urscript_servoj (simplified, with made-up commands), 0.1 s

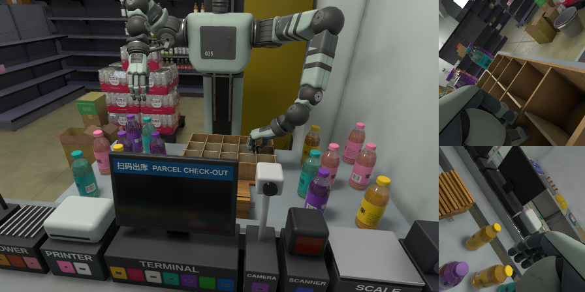R joints 151 34 30 126 35 5 -21, 481 -186 231, 0 0 -100, 98 18 0, 64, tips 13 1 105, 18 77 105, 3 78 105, -10 78 102. L joints 109 31 12 95 -21 -36 -112, 427 172 16, -2 -15 -99, 17 97 -15, 0, tips 14 -32 104, 18 -46 106, 3 -44 105, -10 -42 102. Torso joints 623. Base. Camera 1198 130 468, -86 -10 -49, -12 99 0
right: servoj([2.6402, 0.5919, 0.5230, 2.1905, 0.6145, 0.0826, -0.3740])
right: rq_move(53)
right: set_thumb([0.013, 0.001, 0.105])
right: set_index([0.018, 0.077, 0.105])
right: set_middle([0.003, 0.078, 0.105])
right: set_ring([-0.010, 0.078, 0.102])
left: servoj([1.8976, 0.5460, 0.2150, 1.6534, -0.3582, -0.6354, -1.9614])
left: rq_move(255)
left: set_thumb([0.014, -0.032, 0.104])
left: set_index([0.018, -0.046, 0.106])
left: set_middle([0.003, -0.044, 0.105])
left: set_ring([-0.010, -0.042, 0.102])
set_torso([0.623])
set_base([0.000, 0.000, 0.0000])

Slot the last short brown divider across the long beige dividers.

right: servoj([2.6197, 0.7499, 0.4141, 2.1277, 0.4990, 0.0338, -0.7285])
right: rq_move(113)
right: set_thumb([0.013, 0.012, 0.105])
right: set_index([0.018, 0.067, 0.105])
right: set_middle([0.003, 0.067, 0.105])
right: set_ring([-0.010, 0.067, 0.102])
left: servoj([1.9172, 0.5490, 0.2090, 1.6662, -0.3546, -0.6371, -1.9580])
left: rq_move(245)
left: set_thumb([0.014, -0.031, 0.103])
left: set_index([0.019, -0.051, 0.106])
left: set_middle([0.003, -0.047, 0.105])
left: set_ring([-0.010, -0.045, 0.102])
set_base([0.000, 0.000, 0.0002])
